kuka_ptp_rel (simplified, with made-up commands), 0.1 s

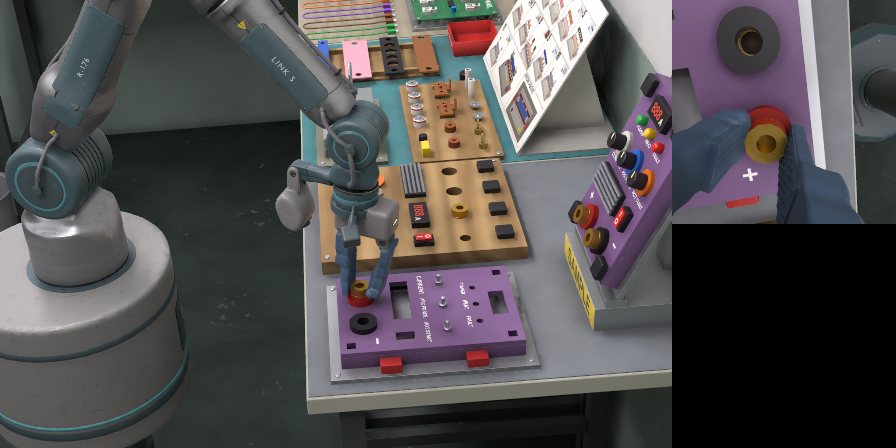R joints 35 24 116 -2 45 -82, 397 -270 859, -9 3 -100, -74 66 8, 25. Torso joints 87. Base. Camera 1 -1546 1827, 24 81 -54, 94 -33 -7

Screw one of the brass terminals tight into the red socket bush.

PTP_REL {A1 0.27, A2 0.08, A3 -0.15, A4 1.51, A5 -0.08, A6 10.69}
GRIP(14.3)
